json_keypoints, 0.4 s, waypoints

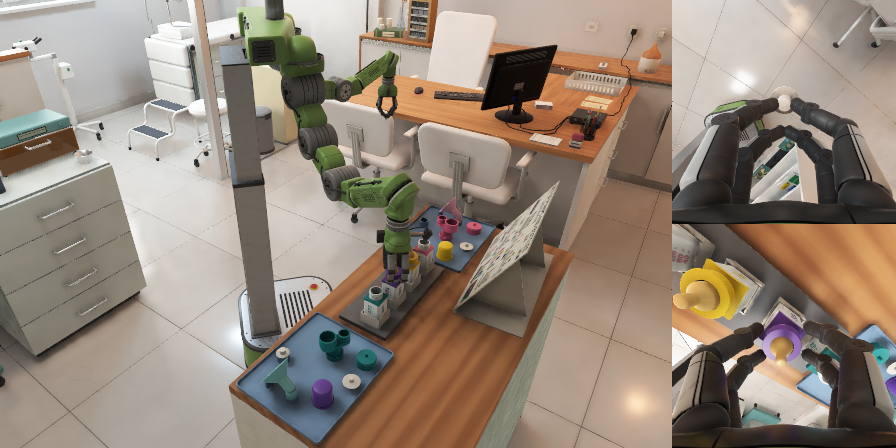R 228 -709 122, 0 0 -100, -18 -98 0, 43, tips 18 -30 147, 18 30 147, -18 29 147, -18 -30 147. L 588 450 122, 0 0 -100, 97 -26 0, 10, tips 19 13 146, 18 -13 146, -18 -4 146, -18 7 146. Base. Camera -158 -1679 952, 19 82 -55, 97 -23 -1
{"right": {"points": [227.8, -709.1, 242.4, 234.2, -677.5, 122.6, 222.5, -739.8, 122.3], "thumb": [18.4, -29.7, 146.6], "index": [18.4, 29.7, 146.9], "middle": [-18.4, 29.3, 146.5], "ring": [-18.4, -30.2, 147.0]}, "left": {"points": [588.2, 449.6, 241.8, 603.0, 446.1, 121.8, 573.6, 454.0, 121.8], "thumb": [18.9, 13.4, 146.1], "index": [18.4, -13.1, 146.3], "middle": [-18.4, -4.1, 146.2], "ring": [-18.4, 6.8, 145.9]}, "base": [0.0, 0.0, 0.000]}

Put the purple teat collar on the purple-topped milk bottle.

{"right": {"points": [227.5, -708.1, 244.8, 215.8, -678.3, 125.0, 241.1, -735.6, 124.6], "thumb": [18.1, -29.5, 146.9], "index": [18.4, 29.0, 147.3], "middle": [-18.4, 29.8, 146.6], "ring": [-18.4, -29.8, 147.1]}, "left": {"points": [587.9, 449.7, 241.9, 597.6, 447.3, 122.0, 578.3, 452.6, 121.9], "thumb": [18.8, 3.4, 142.1], "index": [17.4, 0.9, 140.3], "middle": [-18.4, 10.5, 139.2], "ring": [-18.4, -6.1, 139.8]}, "base": [-0.2, -0.1, 0.000]}
